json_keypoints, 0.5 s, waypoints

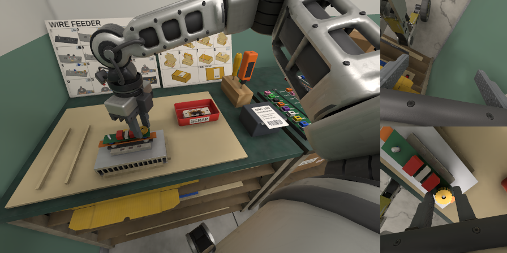R 420 -66 124, 0 0 -100, 68 -74 0, 33. L 20 375 246, 0 0 -100, 0 100 0, 110. Base. Head -30 45. Camera 110 -41 409, 61 -36 -70, -51 -86 0
{"right": {"points": [420.1, -66.3, 243.8, 402.2, -46.8, 123.8, 437.9, -85.6, 123.7]}, "left": {"points": [19.6, 375.0, 365.9, 19.6, 440.0, 245.9, 19.6, 310.0, 245.9]}, "base": [0.0, 0.0, 0.000], "head": [-0.531, 0.781]}

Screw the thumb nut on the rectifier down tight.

{"right": {"points": [419.8, -66.4, 256.3, 394.6, -58.8, 136.2, 445.3, -73.5, 136.3]}, "left": {"points": [19.6, 375.0, 365.8, 19.6, 440.0, 245.8, 19.6, 310.0, 245.8]}}
